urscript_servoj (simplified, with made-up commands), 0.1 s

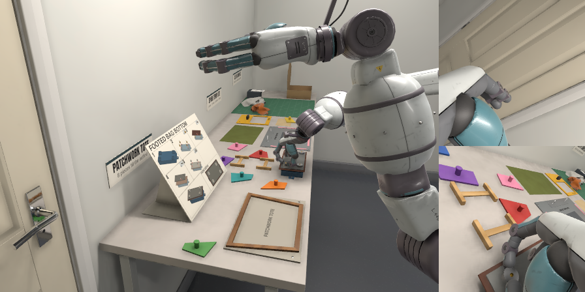R joints 88 47 -83 100 37 -95 112, 744 -294 48, 0 0 -100, 53 -84 0, 6, tips 22 38 133, 39 72 135, 9 56 78. L joints 69 24 2 114 11 -81 107, 837 366 589, 89 -45 -9, -43 -88 19, 119, tips 21 14 152, 30 -130 154, 6 -130 154. Torso joints 483. Base. Camera 671 1017 636, 26 -89 -36, -96 -28 -1
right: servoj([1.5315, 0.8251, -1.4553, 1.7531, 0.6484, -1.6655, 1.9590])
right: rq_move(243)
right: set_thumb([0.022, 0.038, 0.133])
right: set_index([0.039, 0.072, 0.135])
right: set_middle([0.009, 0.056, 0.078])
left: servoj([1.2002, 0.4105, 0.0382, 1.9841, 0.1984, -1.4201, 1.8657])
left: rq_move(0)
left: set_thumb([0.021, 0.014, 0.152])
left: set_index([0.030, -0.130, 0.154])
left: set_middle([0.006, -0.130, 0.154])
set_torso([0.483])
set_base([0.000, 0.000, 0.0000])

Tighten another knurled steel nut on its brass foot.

right: servoj([1.5442, 0.8102, -1.4744, 1.7344, 0.6623, -1.6781, 1.9979])
right: rq_move(255)
right: set_thumb([0.031, 0.058, 0.124])
right: set_index([0.031, 0.055, 0.123])
left: servoj([1.1994, 0.4101, 0.0379, 1.9829, 0.1985, -1.4186, 1.8655])
left: set_thumb([0.021, 0.013, 0.152])
set_base([0.000, 0.000, 0.0012])
